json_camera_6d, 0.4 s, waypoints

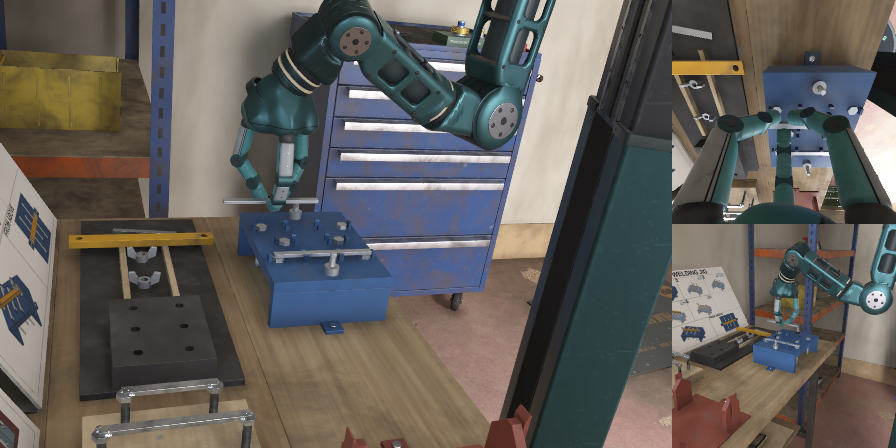R -85 -38 894, -14 91 40, 97 20 -13, 11, tips 0 -13 151, 11 7 151, -14 8 152. Base. Camera 442, 13 -91 -40
{"arm": {"position": [-0.085, -0.038, 0.894], "rotation": [0.196, -0.368, 0.909, 0.971, 0.203, -0.127], "gripper": 0.011, "thumb": [0.000, -0.013, 0.151], "index": [0.011, 0.007, 0.151], "middle": [-0.014, 0.008, 0.152]}, "base": [0.000, 0.000, 0.000]}

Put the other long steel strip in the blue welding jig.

{"arm": {"position": [-0.044, -0.028, 0.914], "rotation": [0.196, -0.372, 0.907, 0.972, 0.196, -0.130], "gripper": 0.000, "thumb": [0.000, -0.012, 0.151], "index": [0.010, 0.006, 0.151], "middle": [-0.010, 0.006, 0.150]}, "base": [0.000, 0.000, 0.000]}
